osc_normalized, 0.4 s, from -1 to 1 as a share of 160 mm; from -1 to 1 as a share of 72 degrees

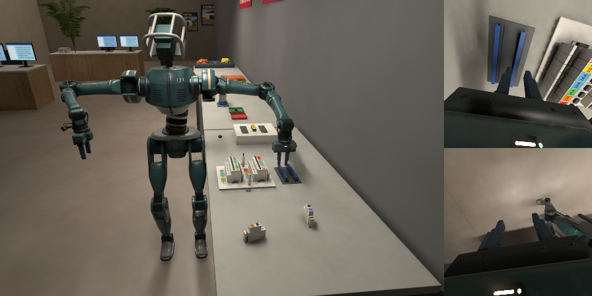R 330 -413 146, -1 -1 -100, -100 0 1, 58. L 378 576 73, 1 0 -100, 0 -100 0, 26. Base. Camera 1630 165 752, -90 7 -42, 8 100 0

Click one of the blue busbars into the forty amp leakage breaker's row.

[0.000, 0.000, 0.000, 0.000, 0.000, 0.000, -0.05, 0.014, 0.028, -0.135, 0.000, 0.000, 0.000, 0.53, 0.000, 0.000, 0.000]
